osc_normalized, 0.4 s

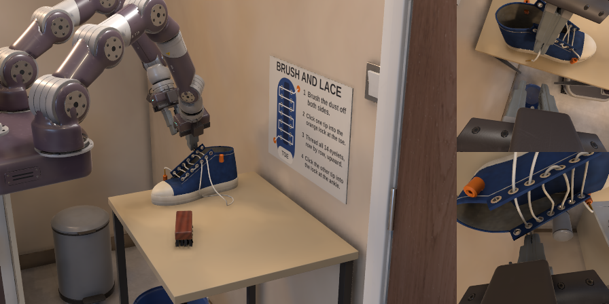R 520 50 134, 21 41 -89, -98 11 -19, 1. L 523 141 155, 8 -48 -87, -99 1 -10, 24. Base. Camera -353 -1557 782, 50 80 -35, 85 -53 -1

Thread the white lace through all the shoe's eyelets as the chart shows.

[0.000, -0.010, -0.008, 0.001, -0.352, -0.161, 1.00, 0.005, -0.115, -0.120, -0.264, 0.082, 0.207, 0.49, 0.000, 0.000, 0.000]
